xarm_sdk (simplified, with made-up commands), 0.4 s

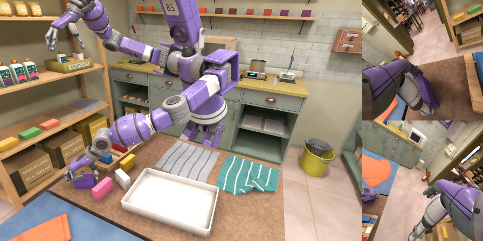R 552 -247 1319, 0 0 -100, 100 0 0, 96, tips 15 -12 123, 21 106 124, 4 106 125, -13 107 122. L 669 18 846, 1 0 -100, -81 59 0, 82, tips 15 -1 125, 23 -103 125, 7 -93 125, -10 -40 66. Base. Camera 818 714 1449, -63 -63 -46, -72 69 4
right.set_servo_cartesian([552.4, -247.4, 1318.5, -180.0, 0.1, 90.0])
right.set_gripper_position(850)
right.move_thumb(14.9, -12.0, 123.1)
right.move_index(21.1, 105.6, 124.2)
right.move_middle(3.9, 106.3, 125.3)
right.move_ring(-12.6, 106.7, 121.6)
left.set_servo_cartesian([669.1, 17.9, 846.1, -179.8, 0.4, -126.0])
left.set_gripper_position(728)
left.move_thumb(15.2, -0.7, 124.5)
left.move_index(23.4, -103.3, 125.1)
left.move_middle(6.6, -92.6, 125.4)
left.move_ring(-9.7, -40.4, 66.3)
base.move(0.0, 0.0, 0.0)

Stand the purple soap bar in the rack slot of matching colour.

right.set_servo_cartesian([552.2, -247.2, 1318.6, -180.0, 0.0, 90.0])
left.set_servo_cartesian([669.2, 17.8, 846.4, -179.8, 0.3, -126.0])
left.set_gripper_position(531)
left.move_thumb(17.2, -40.6, 120.2)
left.move_index(22.4, -80.4, 128.3)
left.move_middle(5.6, -73.7, 122.5)
left.move_ring(-9.7, -40.4, 63.3)
base.move(-0.2, 0.1, 0.0)
